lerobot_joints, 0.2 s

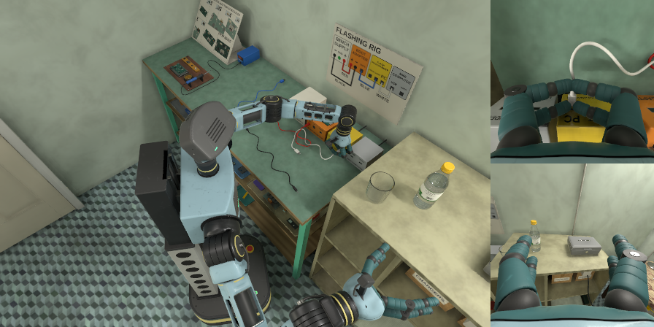R joints 20 56 44 121 -98 75 -100, 455 -412 471, 96 28 -7, 29 -94 18, 112, tips 19 -66 131, 19 66 131, -19 66 131, -19 -66 131. L joints 72 34 -69 61 75 -94 -35, 582 257 41, -5 -3 -100, -51 86 0, 0, tips 19 5 107, 19 -5 108, -19 -9 110, -19 9 110. Torso joints 655. Base. Camera 153 -582 1157, 1 61 -80, 99 -12 -7
{"right_j1.pos": 19.7, "right_j2.pos": 56.0, "right_j3.pos": 44.3, "right_j4.pos": 120.9, "right_j5.pos": -98.2, "right_j6.pos": 74.9, "right_j7.pos": -100.3, "right_grip.pos": 100, "right_thumb_x.pos": 18.6, "right_thumb_y.pos": -65.8, "right_thumb_z.pos": 131.2, "right_index_x.pos": 18.6, "right_index_y.pos": 65.7, "right_index_z.pos": 131.2, "right_middle_x.pos": -18.6, "right_middle_y.pos": 65.7, "right_middle_z.pos": 131.2, "right_ring_x.pos": -18.6, "right_ring_y.pos": -65.7, "right_ring_z.pos": 131.2, "left_j1.pos": 72.1, "left_j2.pos": 33.7, "left_j3.pos": -68.8, "left_j4.pos": 61.1, "left_j5.pos": 74.7, "left_j6.pos": -94.0, "left_j7.pos": -34.9, "left_grip.pos": 0, "left_thumb_x.pos": 18.6, "left_thumb_y.pos": 4.5, "left_thumb_z.pos": 107.4, "left_index_x.pos": 18.6, "left_index_y.pos": -5.4, "left_index_z.pos": 107.6, "left_middle_x.pos": -18.6, "left_middle_y.pos": -9.1, "left_middle_z.pos": 110.2, "left_ring_x.pos": -18.6, "left_ring_y.pos": 8.8, "left_ring_z.pos": 109.6, "t1.pos": 655.2, "forward.pos": 0.0, "left.pos": 0.0, "turn_left.pos": 0.0}

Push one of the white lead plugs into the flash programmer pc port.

{"right_j1.pos": 19.7, "right_j2.pos": 56.0, "right_j3.pos": 44.3, "right_j4.pos": 120.9, "right_j5.pos": -98.2, "right_j6.pos": 74.9, "right_j7.pos": -100.2, "right_grip.pos": 100, "right_thumb_x.pos": 18.6, "right_thumb_y.pos": -65.8, "right_thumb_z.pos": 131.2, "right_index_x.pos": 18.6, "right_index_y.pos": 65.7, "right_index_z.pos": 131.2, "right_middle_x.pos": -18.6, "right_middle_y.pos": 65.7, "right_middle_z.pos": 131.2, "right_ring_x.pos": -18.6, "right_ring_y.pos": -65.7, "right_ring_z.pos": 131.2, "left_j1.pos": 71.9, "left_j2.pos": 34.0, "left_j3.pos": -68.8, "left_j4.pos": 61.8, "left_j5.pos": 74.7, "left_j6.pos": -94.0, "left_j7.pos": -34.5, "left_grip.pos": 0, "left_thumb_x.pos": 18.6, "left_thumb_y.pos": -2.8, "left_thumb_z.pos": 101.2, "left_index_x.pos": 18.6, "left_index_y.pos": 7.6, "left_index_z.pos": 96.7, "left_middle_x.pos": -18.6, "left_middle_y.pos": 7.4, "left_middle_z.pos": 95.5, "left_ring_x.pos": -18.6, "left_ring_y.pos": -6.7, "left_ring_z.pos": 96.1, "t1.pos": 655.2, "forward.pos": -0.1, "left.pos": 0.0, "turn_left.pos": 0.0}
